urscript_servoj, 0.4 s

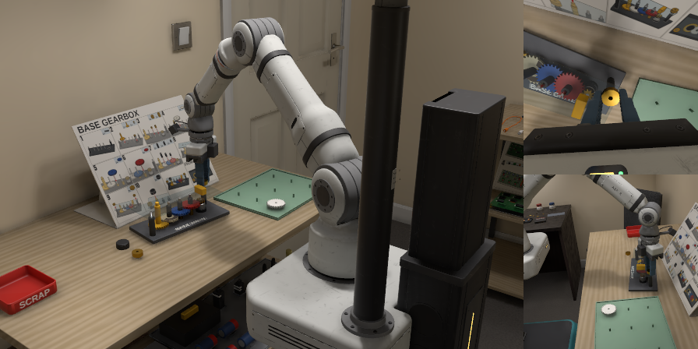R joints 20 49 82 0 49 -39, 651 -215 849, 0 0 -100, 32 -95 0, 25. Torso joints 480. Base. Camera -466 941 1511, 57 -73 -37, -79 -61 0
servoj([0.3480, 0.8500, 1.4328, -0.0040, 0.8622, -0.6751])
rq_move(197)
set_torso([0.480])
set_base([0.000, 0.000, 0.0000])

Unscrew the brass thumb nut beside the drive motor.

servoj([0.3462, 0.8536, 1.4257, -0.0062, 0.8687, -1.6472])
rq_move(255)
